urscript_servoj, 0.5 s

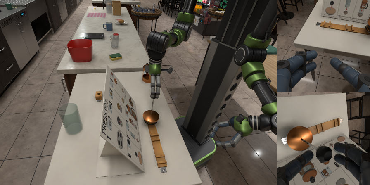R joints -31 17 86 -2 -107 -32, 531 96 191, 26 51 -82, 38 72 57, 37, tips 0 -28 146, 12 26 147, -12 26 146. L joints 63 -10 84 54 -110 -6, 377 370 91, 80 -19 -57, -24 -97 0, 24, tips 0 21 146, 12 -20 147, -12 -20 146. Torso joints 831. Base. Camera 885 546 642, -41 -67 -62, -88 48 5
servoj([-0.5450, 0.2990, 1.4936, -0.0409, -1.8673, -0.5527]) # right
rq_move(180) # right
set_thumb([0.000, -0.028, 0.146]) # right
set_index([0.012, 0.026, 0.147]) # right
set_middle([-0.012, 0.026, 0.146]) # right
servoj([1.0950, -0.1725, 1.4736, 0.9440, -1.9201, -0.1006]) # left
rq_move(207) # left
set_thumb([0.000, 0.021, 0.146]) # left
set_index([0.012, -0.020, 0.147]) # left
set_middle([-0.012, -0.020, 0.146]) # left
set_torso([0.831])
set_base([0.000, 0.000, 0.0000])

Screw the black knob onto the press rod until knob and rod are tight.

servoj([-0.4898, 0.5448, 1.1148, -0.0835, -1.6318, -1.9009]) # right
set_index([0.012, 0.027, 0.147]) # right
set_middle([-0.012, 0.027, 0.146]) # right
servoj([1.0965, -0.1731, 1.4743, 0.9435, -1.9211, -0.1015]) # left
